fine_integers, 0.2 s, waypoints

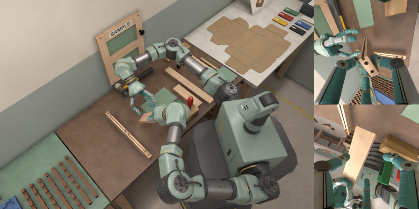R 420 -278 192, -41 69 -60, -88 -47 6, 89, tips 0 -53 147, 46 26 147, -45 26 147. L 397 -185 254, 36 -47 -81, -68 46 -57, 12, tips 0 23 146, 7 -7 142, -7 -7 142. Base. Camera 435 373 1233, -5 -54 -84, -99 15 -3
41988,-27768,19189,-21144,13206,11060,8882,0,-5257,14659,4551,2591,14682,-4522,2625,14667,39719,-18543,25425,-12814,25785,-9262,1239,0,2250,14639,665,-729,14219,-717,-727,14196,0,0,0

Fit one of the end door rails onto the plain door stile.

40594,-26587,16056,-18636,14643,12488,8897,0,-5296,14656,4604,2664,14671,-4484,2615,14666,41717,-15499,27692,-19375,24014,-6436,0,0,-432,13184,565,1069,13620,-713,1071,13604,22,-16,0
